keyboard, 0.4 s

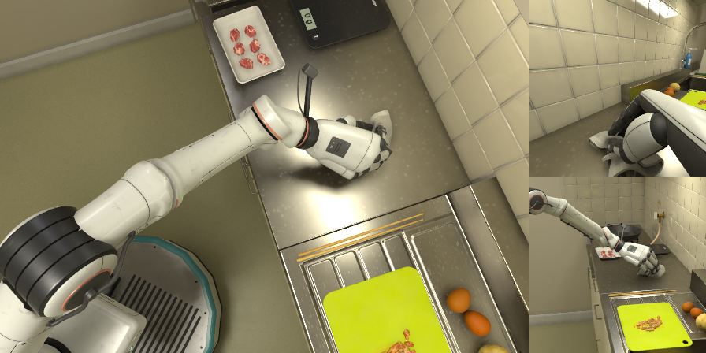R 242 825 299, 53 75 39, 76 -22 -61, 4, tips 21 48 177, 31 71 178, 5 75 180, -17 73 171, -39 73 155. Camera 873, -1 97 23, 100 1 0

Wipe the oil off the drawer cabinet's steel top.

> a2 f1 s34 x4
